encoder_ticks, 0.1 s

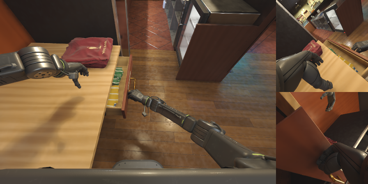R joints 33 14 -65 56 -6 24 41, 545 59 684, 38 61 -70, 38 59 71, 0, tips 9 34 103, 18 36 102, 3 41 104, -10 42 102, -23 44 92. L joints 115 72 -120 129 60 -57 59, 469 246 942, 0 0 -100, -99 15 0, 59, tips 12 -4 105, 18 -75 105, 3 -75 105, -11 -76 102, -23 -76 91. Torso joints 671. Base. Head 0 54. Camera 125 -2 1331, 58 0 -81, 0 -100 0
2424,2212,1304,2684,1985,2322,2512,0,9,34,103,18,36,102,3,41,104,-10,42,102,-23,44,92,3352,2866,682,3518,2732,1402,2715,59,12,-4,105,18,-75,105,3,-75,105,-11,-76,102,-23,-76,91,671,0,0,2048,2048,2667

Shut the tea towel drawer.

2430,2157,1305,2642,1981,2311,2499,0,9,36,102,22,47,106,4,42,105,-10,42,102,-23,44,92,3352,2868,682,3517,2733,1403,2712,59,13,-3,105,18,-75,105,3,-75,105,-11,-76,102,-23,-76,92,671,0,0,2048,2047,2667
